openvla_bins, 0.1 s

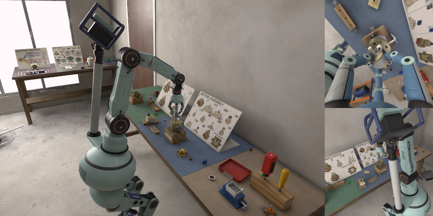R 92 37 1450, -1 90 44, 85 24 -47, 26, tips 0 -20 146, 18 11 146, -20 11 147. Base. Camera 865, 1 -90 -43

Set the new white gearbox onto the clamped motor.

128 128 128 128 128 128 21 128 128 128 128 128 128 128 128 128 128 128 128
